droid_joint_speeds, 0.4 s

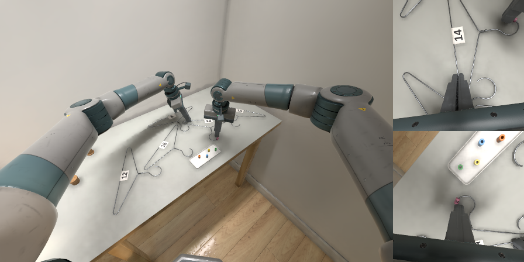R joints 87 14 -101 77 -96 77 -107, 696 -31 20, 9 -1 -100, 14 99 0, 0. L joints 75 22 -77 56 -90 73 -47, 797 129 16, 9 -36 -93, -97 -24 0, 1. Torso joints 661. Base. Camera 138 10 589, 70 8 -71, 11 -99 0

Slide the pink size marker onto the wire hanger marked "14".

[-0.01, -0.04, 0.01, -0.01, 0.00, 0.12, 1.21, 1.00, 0.00, 0.00, 0.00, 0.00, 0.00, 0.00, 0.00, 1.00, 0.000, 0.000, 0.000, 0.000]
